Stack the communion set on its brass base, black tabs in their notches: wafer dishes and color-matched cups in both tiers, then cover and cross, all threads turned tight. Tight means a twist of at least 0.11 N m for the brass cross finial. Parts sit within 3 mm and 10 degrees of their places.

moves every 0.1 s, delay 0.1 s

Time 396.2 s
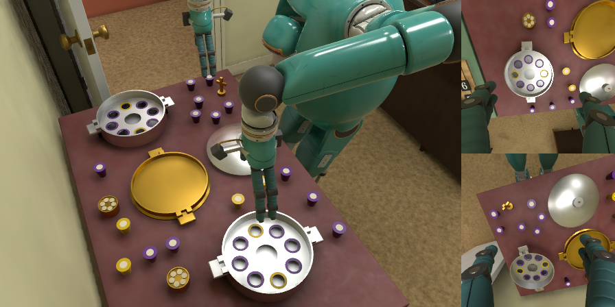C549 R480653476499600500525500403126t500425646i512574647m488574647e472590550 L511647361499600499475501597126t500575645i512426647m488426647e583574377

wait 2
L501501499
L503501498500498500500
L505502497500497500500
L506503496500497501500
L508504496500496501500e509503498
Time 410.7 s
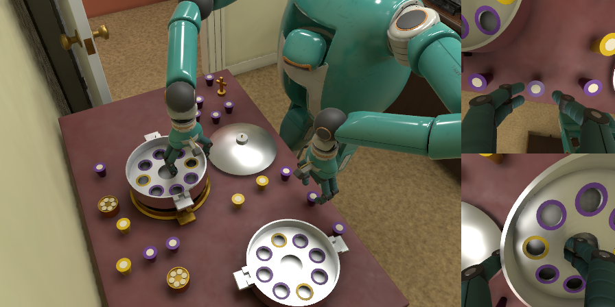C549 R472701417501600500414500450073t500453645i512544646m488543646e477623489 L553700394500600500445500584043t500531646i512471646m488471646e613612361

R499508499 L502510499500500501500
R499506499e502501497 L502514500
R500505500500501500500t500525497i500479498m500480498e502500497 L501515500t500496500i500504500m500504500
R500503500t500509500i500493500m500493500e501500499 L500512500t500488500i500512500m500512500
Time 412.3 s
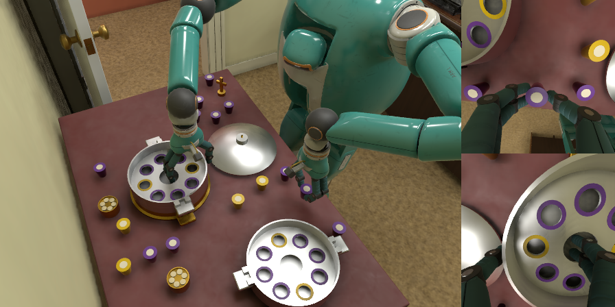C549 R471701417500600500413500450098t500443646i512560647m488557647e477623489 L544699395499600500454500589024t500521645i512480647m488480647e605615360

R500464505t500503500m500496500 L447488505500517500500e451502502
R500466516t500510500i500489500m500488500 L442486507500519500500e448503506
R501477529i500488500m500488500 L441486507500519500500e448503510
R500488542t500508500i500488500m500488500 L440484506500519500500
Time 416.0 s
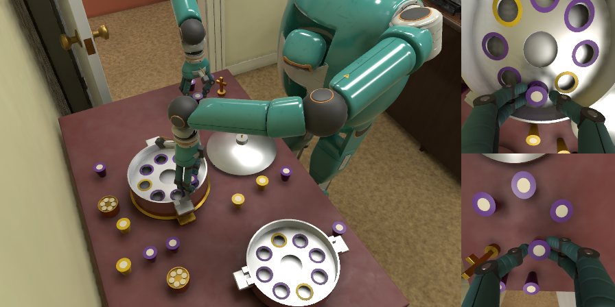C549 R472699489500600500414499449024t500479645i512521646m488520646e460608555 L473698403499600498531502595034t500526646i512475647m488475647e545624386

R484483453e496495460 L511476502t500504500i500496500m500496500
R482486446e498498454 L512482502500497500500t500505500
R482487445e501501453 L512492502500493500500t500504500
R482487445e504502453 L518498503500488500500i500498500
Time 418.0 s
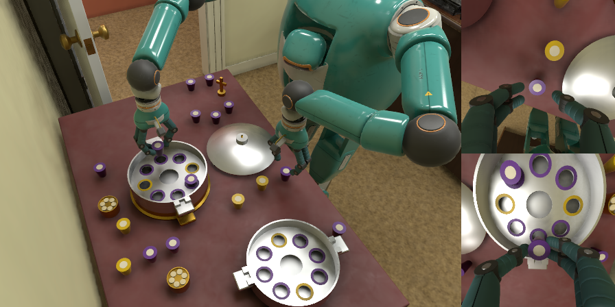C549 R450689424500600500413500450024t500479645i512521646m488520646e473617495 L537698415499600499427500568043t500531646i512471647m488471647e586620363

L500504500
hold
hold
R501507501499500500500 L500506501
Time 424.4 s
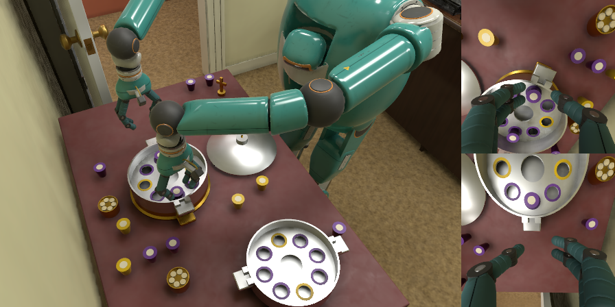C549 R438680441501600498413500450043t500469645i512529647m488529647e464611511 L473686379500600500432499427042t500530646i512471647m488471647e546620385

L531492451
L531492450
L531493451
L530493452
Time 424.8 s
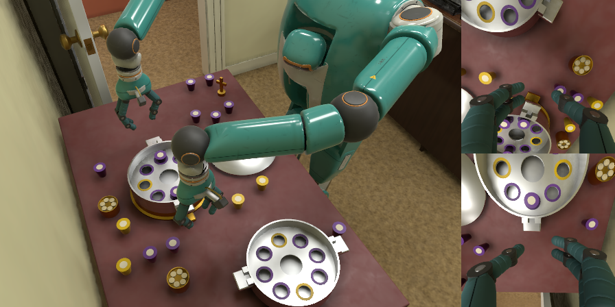C549 R438680441501600498413500450043t500469645i512529647m488529647e464611511 L486682357499600500432499427042t500530646i512471647m488471647e558618375

L528493455
L522495465
L516497474
L510498484
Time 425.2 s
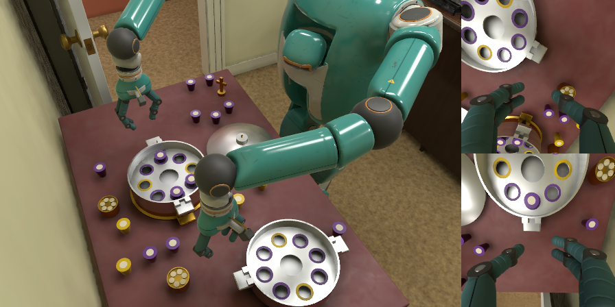C549 R438680441501600498413500450043t500469645i512529647m488529647e464611511 L495680344499600500432500427042t500530646i512471647m488471647e564617371

L506498491
L502499496
L501500497
L500500499
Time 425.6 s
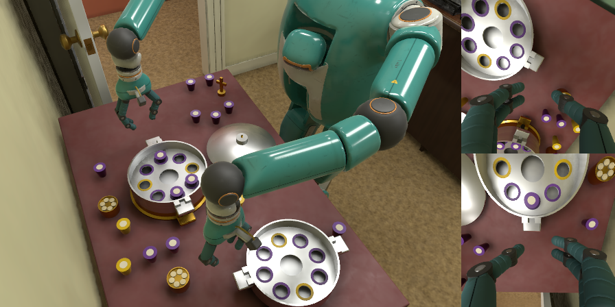C549 R438680441501600498413500450043t500470645i512529647m488529647e464611511 L496680341500600500432500427042t500530646i512471647m488471647e565617370

hold
hold
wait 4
B500500497
B500499489
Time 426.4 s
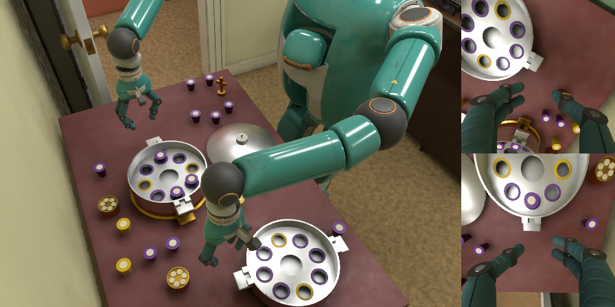C549 R438680442501600498413500451043t500470645i512529647m488529647e464611511 L495680341500600500431500427042t500530646i512471647m488471647e565617370

B500498476
L499500501 B501497464
R499500501 B501497453
B500496444
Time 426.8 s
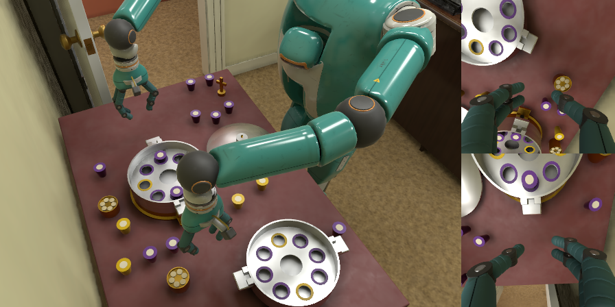C549 R431680460501600498408500461043t500470645i512529647m488529647e466610523 L476680353500600500423500436042t500530646i512471647m488471647e551617373

B500496436
B501495430
B501495426
B501495424
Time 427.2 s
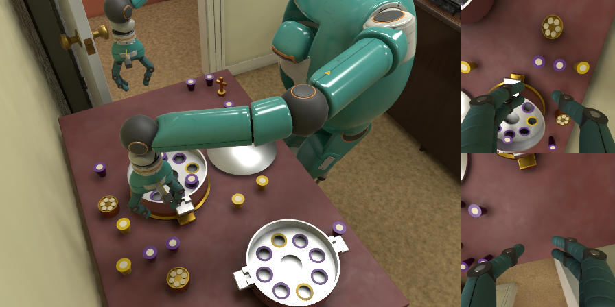C549 R426680493500600498402500482043t500470645i512529647m488529647e473610548 L447680380500600500411500454042t500530646i512471647m488471647e525617383

B501495424
B500495428
B500495432
B501495438
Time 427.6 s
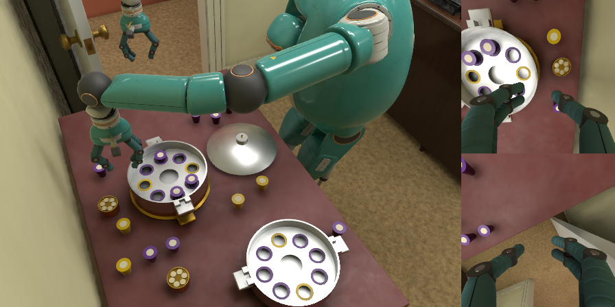C549 R428680524500600498400500502043t500469645i512529647m488529647e486611571 L426680409500600500404500472042t500530646i512471647m488471647e500617399

B501496446
B500497455
B500498467
B500499479
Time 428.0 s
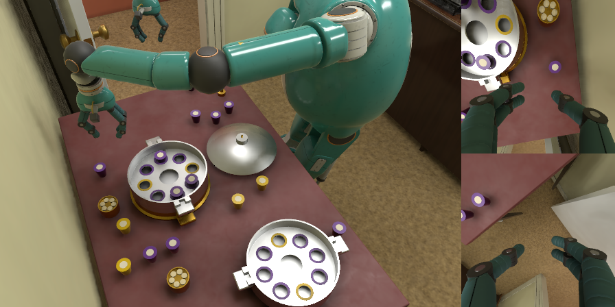C549 R432680546499600498401500516043t500469645i512529647m488529647e497611584 L415680432500600500401500486042t500530646i512471647m488471647e487617412

B500500491
hold
hold
hold
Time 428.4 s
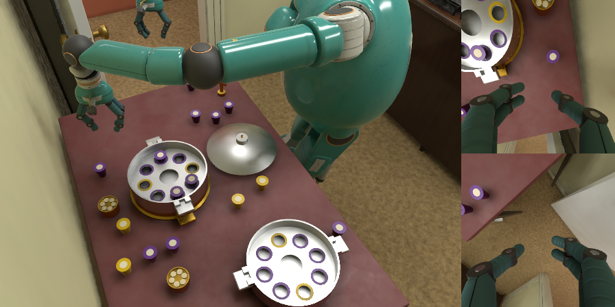C549 R433680548499600498401500517043t500469645i512529647m488529647e498611585 L414680434500600500401500488042t500530646i512471647m488471647e485617413

hold
L499501498499503500500
L498504495498508501500
L496508491497515501500
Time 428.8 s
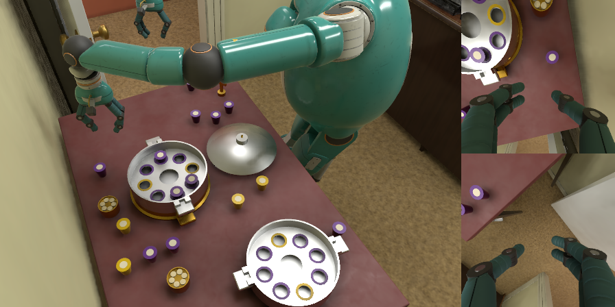C549 R433680548499600498401500517043t500469645i512529647m488529647e498611585 L413681433499600499400499493042t500530646i512471647m488471647e485617413

L494512487496522501500
L493515484495527502500
L492517482494530502500
L492518480494530502500
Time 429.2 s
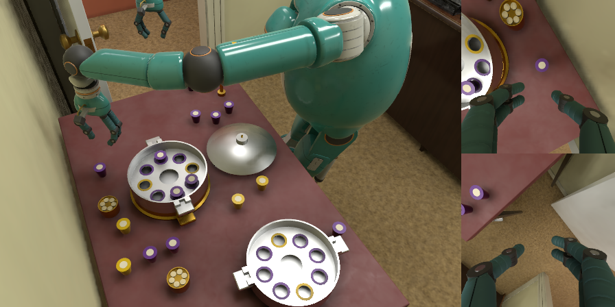C549 R433680548499600498401500517043t500469645i512529647m488529647e498611585 L410687426495600492405498532042t500530646i512471647m488471647e485620413

L493517482494530502500
L495513487494526502500
L497509493496519502500
L497510494498511501500
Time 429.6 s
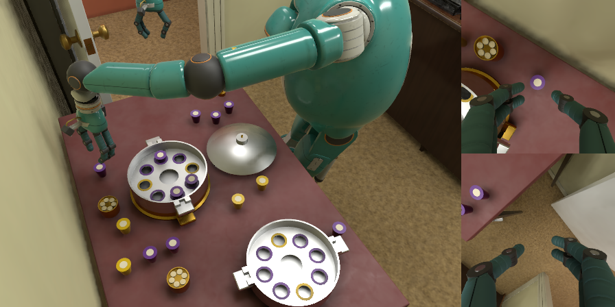C549 R433680548499600498401500517043t500469645i512529647m488529647e498611585 L407693420488598487425499566042t500530646i512471647m488471647e486623411

L498514494499505500500
L498514496
L499510498
L500505500
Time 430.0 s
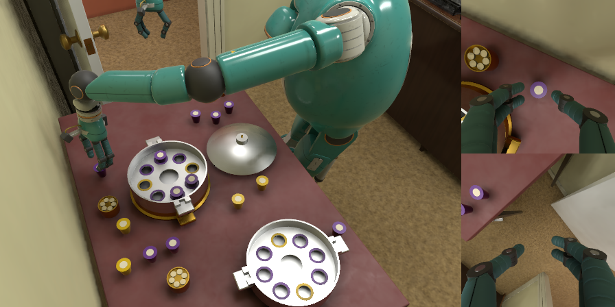C549 R433680548499600498401500517043t500469645i512529647m488529647e498611585 L407698418488598487427500568042t500530646i512471647m488471647e486626413

L500503500
hold
hold
hold
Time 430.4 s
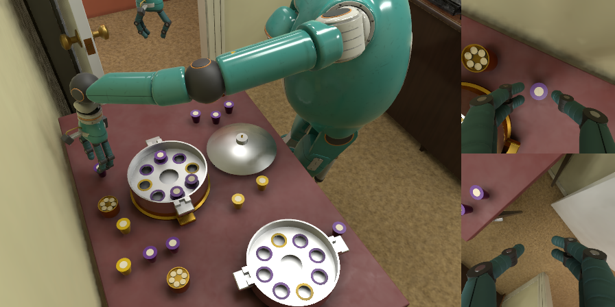C549 R433680548499600498401500517043t500469645i512529647m488529647e498610585 L407699418488598487427500568042t500530646i512471647m488471647e486626413

hold
hold
hold
L500501499
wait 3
L500505502
L499511503
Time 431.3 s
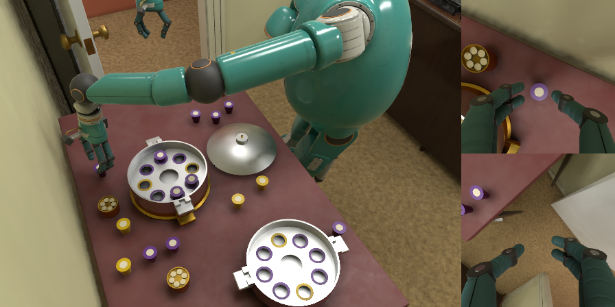C549 R433680548499600498401500517043t500469645i512529647m488529647e498610585 L407699418487598487427500568042t500530646i512471647m488471647e486627413

L499515502
L499514500t500495500i500505500m500505500
L500511500t500487500i500513500m500513500
L500507500
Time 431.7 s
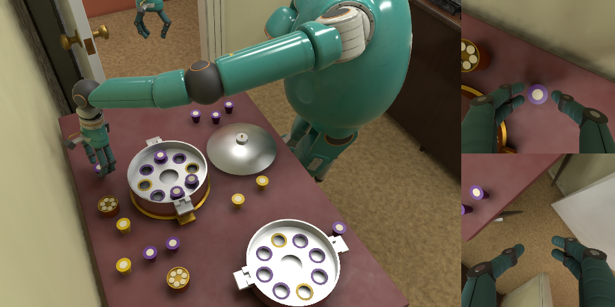C549 R433680548499600498401500517043t500469645i512529647m488529647e498611585 L406705419488598487427500568038t500528646i512473647m488473647e485630416

L500503500t500496499i500504499m500504499
L500501500501501500500t500497498i500502498m500502498
hold
L500499500500500500500t500494498i500504499m500505499
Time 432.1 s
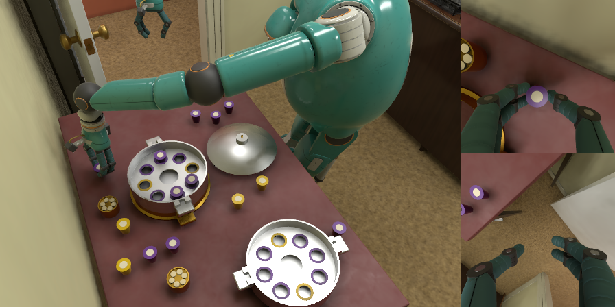C549 R433680548499600498401500517043t500469645i512529647m488529647e498611585 L406707419487598488427499568025t500521645i512479646m488479646e486631416

L500493500t500495499i500504500
L501485500
L505473499
L509465499
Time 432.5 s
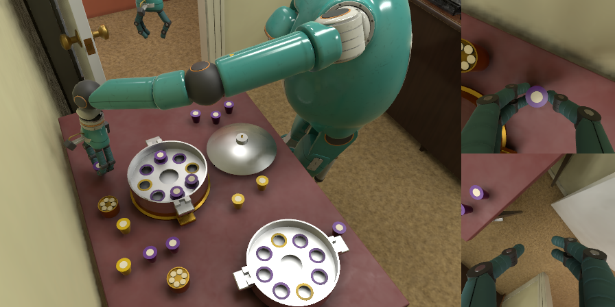C549 R433680548499600498401500517043t500469645i512529647m488529647e498611585 L407702419487598488427499568024t500521645i512480647m488480647e486627412

L512469498
L514479498500502500500
L516485498500509500500
L519487497500517500500
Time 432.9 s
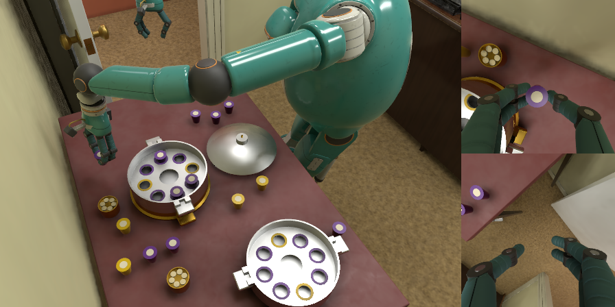C549 R433680548499600498401500517043t500469645i512529647m488529647e498611585 L412690418486598488429499571024t500521646i512480647m488480647e491619401

L531488495500524500500
L543487494500529499500
L546488494500527499500
L540491495501523499500
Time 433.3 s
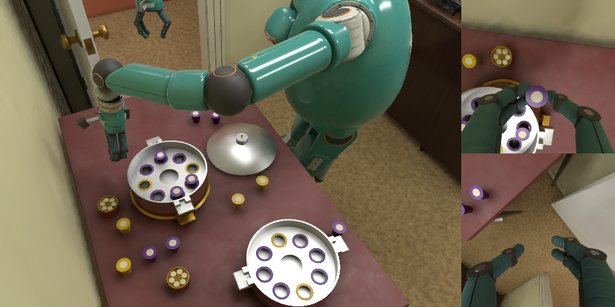C549 R433680548499600498401500517043t500469645i512529647m488529647e498610585 L427684416483598492460500591024t500521646i512480647m488480647e504613385

L527496497501520499500
L517501498500515499500
L513507498500509500500
L512512498
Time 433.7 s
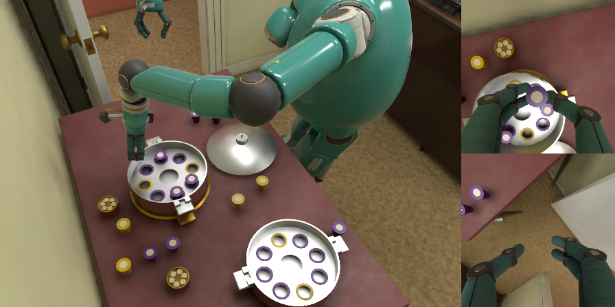C549 R433680548499600498401500517043t500469645i512529647m488529647e498611585 L438683415481598497485500599024t500521646i512480647m488480647e512610378

L508513499
L503510500
L500507500
L499504500
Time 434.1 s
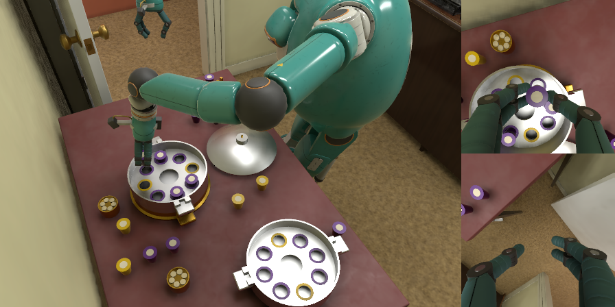C549 R433680548499600498401500517043t500469645i512529647m488529647e498611585 L441688414481598498486500599024t500521646i512480647m488480647e513612377

hold
hold
hold
L500507500499500499500
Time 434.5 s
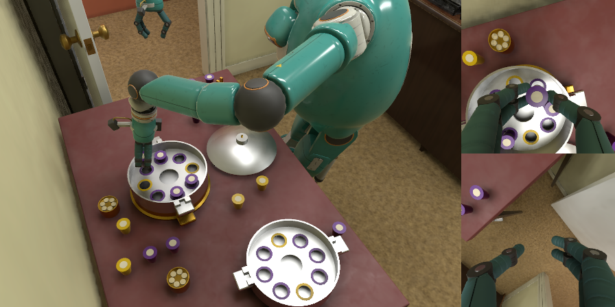C549 R433680548499600498401500517043t500469645i512529647m488529647e498610585 L441689414481598498486500599024t500521646i512480647m488480647e512612378

L499514501
L499519501
L500520500
L500516500
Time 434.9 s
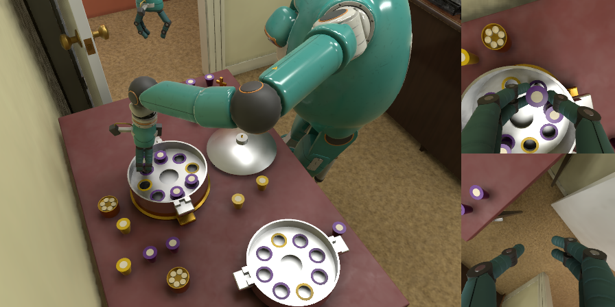C549 R433680548499600498401500517043t500469645i512529647m488529647e498611585 L441697414482598497486501599024t500521646i512480647m488480647e511615379

L500509500t500496499i500503499m500503499
L500505500t500499500i500501500m500501500
Lt500501500i500499500m500499500
L500501500t500502500i500498500m500498500
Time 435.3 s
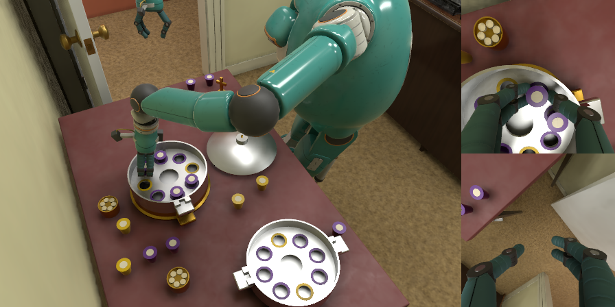C549 R433680548499600498401500517043t500469645i512529647m488529647e498610585 L441699415482598497486501599025t500522646i512479647m488480647e510617379

Lt500503500i500496500m500496500
Lt500504500i500495500m500495500
L500499500m500495500
L500493500m500495501e499493501
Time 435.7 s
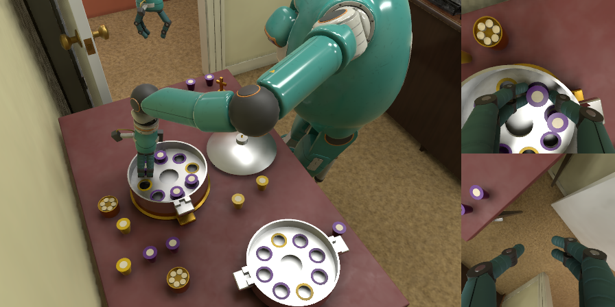C549 R433680548499600498401500517043t500469645i512529647m488529647e498611585 L441699415482598497486501599033t500525646i512475647m488476647e510617379

L499484499m500498500
L496477496
L493476492t500504500i500497500m500498500
L490482488500505499500t500512500i500489500m500489500
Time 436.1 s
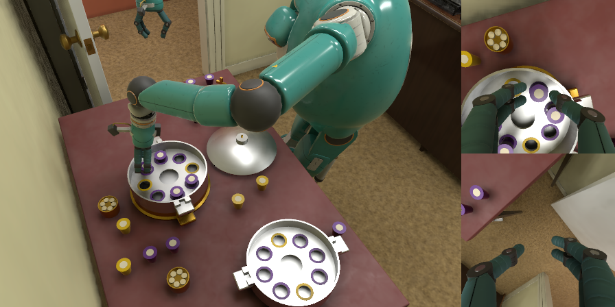C549 R433680548499600498401500517043t500469645i512529647m488529647e498611585 L439691413482598497486501599036t500527646i512473647m488473647e511612379

L487490484499512498500t500514500i500487500m500487500
L479495474499518497500
L470497464500522496500
L469501462500524496500
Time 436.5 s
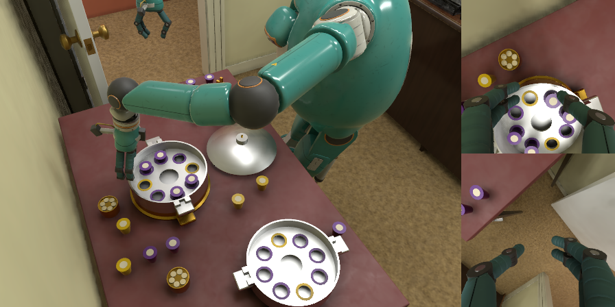C549 R433680548499600498401500517043t500469645i512529647m488529647e498611585 L428687400487599501516501599062t500540646i512461647m488461647e508614381

L472503466500523496500
L480505475500517498500
L487509484500511499500
L492518488
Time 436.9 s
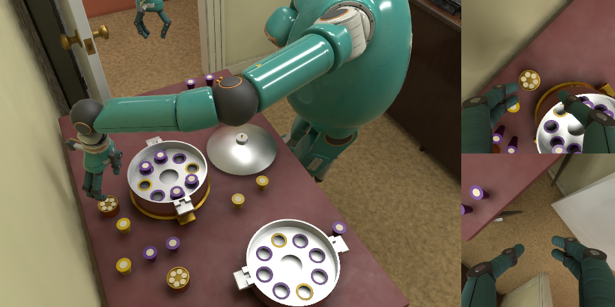C549 R433680548499600498401500517043t500469645i512529647m488529647e498610585 L421690391491600504536499593063t500541646i512461647m488461647e500620389

L493524490
L495522493
L497514497
L499507499
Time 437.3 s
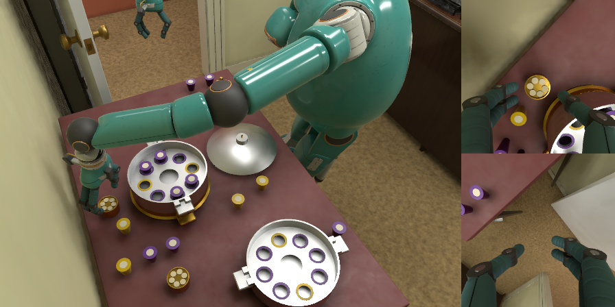C549 R433680548499600498401500517043t500469645i512529647m488529647e498611585 L419699388492600504537500593063t500541646i512461647m488461647e497626393

L500503500
hold
hold
hold
L500505501499500500500
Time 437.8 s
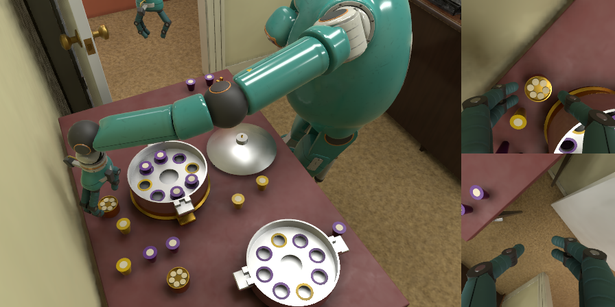C549 R433680548499600498401500517043t500469645i512529647m488529647e498610585 L419699388491600504537500593063t500541646i512461647m488461647e497626394

L500511501499501500500
L500514501
L500514500t500496500i500504500m500504500
L500511500t500488500i500512500m500512500
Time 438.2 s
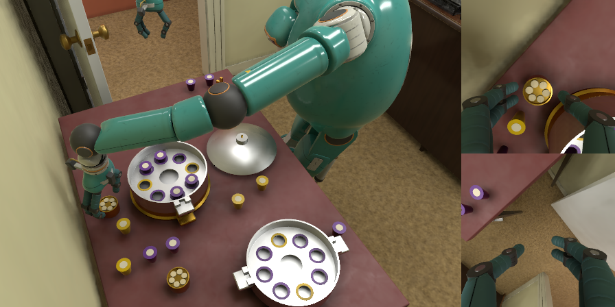C549 R433680548499600498401500517043t500469645i512529647m488529647e498611585 L419704388491600503538501593063t500541646i512461647m488461647e496629395

L500507500m500512500
Lt500497499i500503499m500502499
Lt500497499i500503499m500502499
Lt500495499i500504499m500504499
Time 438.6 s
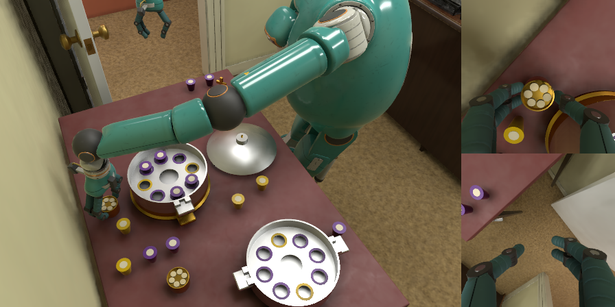C549 R433680548499600498401500517043t500469645i512529647m488529647e498610585 L419707388491600503538501593046t500532645i512469647m488469646e496630396

hold
L500500500
L500499500
L500493500
L500484500
L501469501
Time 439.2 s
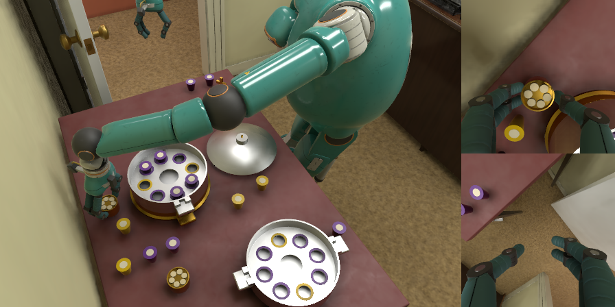C549 R433680548499600498401500517043t500469645i512529647m488529647e498611585 L419703388491600503538501593045t500532646i512470647m488470646e496628394

L505456503
L515452508
L527458514
L538474520
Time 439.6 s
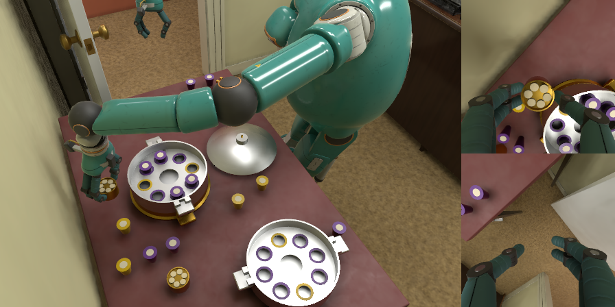C549 R433680548499600498401500517043t500469645i512529647m488529647e498611585 L425684392491600502538501593045t500532646i512470647m488470646e504616384

L545490524
L550502527
L551508528
L545510525501499500500e524488487
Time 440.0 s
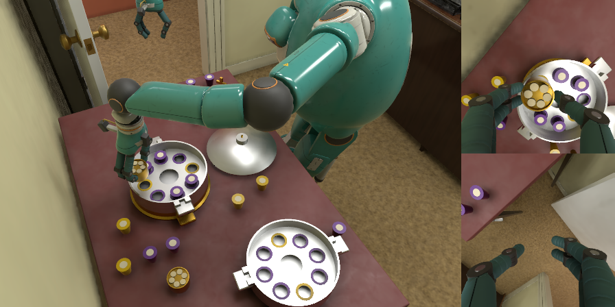C549 R433680548499600498401500517043t500469645i512529647m488529647e498611585 L446683403490600502538502593045t500532646i512470647m488470646e519609374

L536511519
L522511512
L510512506
L503508502
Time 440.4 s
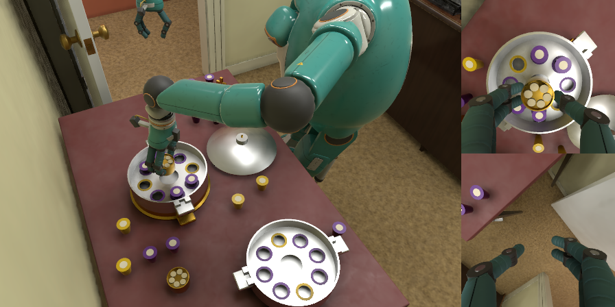C549 R433680548499600498401500517043t500469645i512529647m488529647e498611585 L457688409490599502537501593045t500532646i512470647m488470646e523607371

L501505500500500499500
hold
hold
hold
L499507500
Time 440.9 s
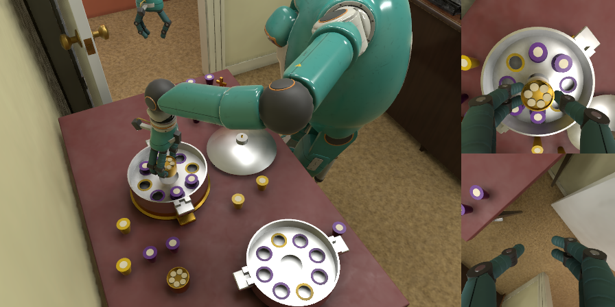C549 R433680548499600498401500517043t500469645i512529647m488529647e498610585 L457689409491600502537501593045t500532646i512470647m488470646e523607371

L499514500501500499500
L500519500
L501520500
L500515500
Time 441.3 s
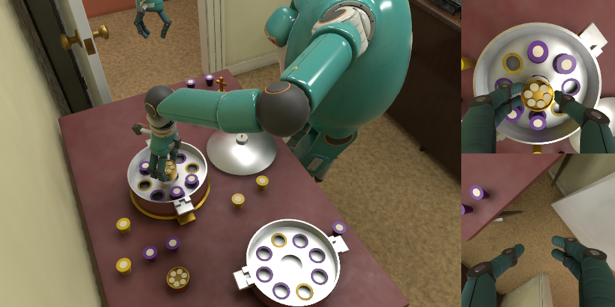C549 R433680548499600498401500517043t500469645i512529647m488529647e498611585 L457697409492600503537500593045t500532646i512470647m488470646e521611372

L500509500t500497500i500502500m500503500
L500505500t500499500i500501500m500501500
L500503500t500501500i500499500m500499500
Lt500502500i500498500m500498500
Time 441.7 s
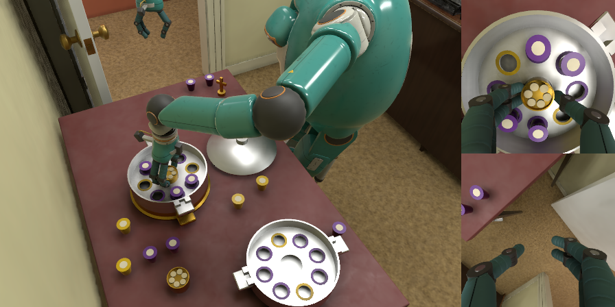C549 R433680548499600498401500517043t500469645i512529647m488529647e498610585 L457700409492600503537500593047t500533646i512469647m488469646e521612372

Lt500503500i500496500m500496500
Lt500504500i500495500m500495500
L500499500t500505500i500495500m500492501
L500495500m500492501
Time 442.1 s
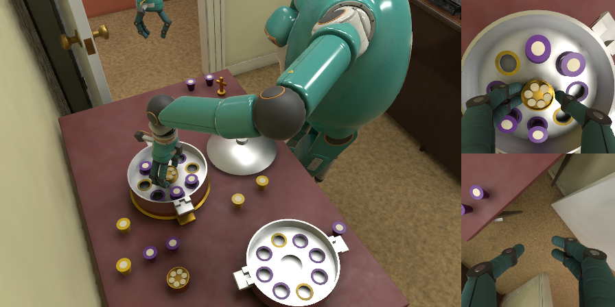C549 R433680548499600498401500517043t500469645i512529647m488529647e498611585 L457700409492600503537500593054t500536646i512465647m488466646e520612372

L499488501t500494500i500505500m500503501
L495480505t500495500i500505500m500505500
L490475511t500494500i500505500
L482476522t500498499i500501499m500501499
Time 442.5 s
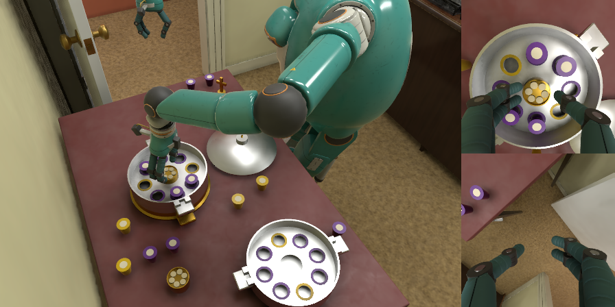C549 R433680548499600498401500517043t500469645i512529647m488529647e498610585 L455692411492600503537500593048t500533646i512468647m488467647e520610373

L475479532t500495499i500503499m500503499
L472481535t500499500i500502500m500503500
L474483532t500497500i500502500m500502500e471500522
L479486525t500501500m500502500
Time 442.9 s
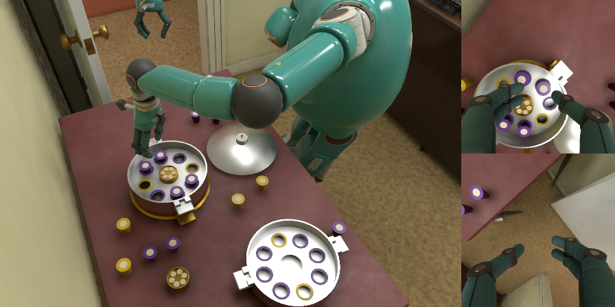C549 R433680548499600498401500517043t500469645i512529647m488529647e498611585 L442682427492600503537500593043t500529646i512470646m488470647e508611381

L486490518m500501500
L492494511
L495497506
hold
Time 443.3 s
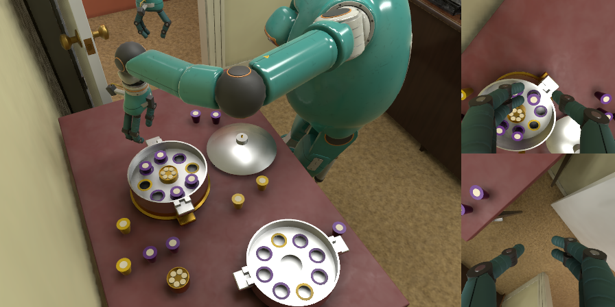C549 R433680548499600498401500517043t500469645i512529647m488529647e498610585 L439680431492600503537500593043t500531645i512471646m488470646e503611385

L499499501
hold
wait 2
B500501501
B499505505
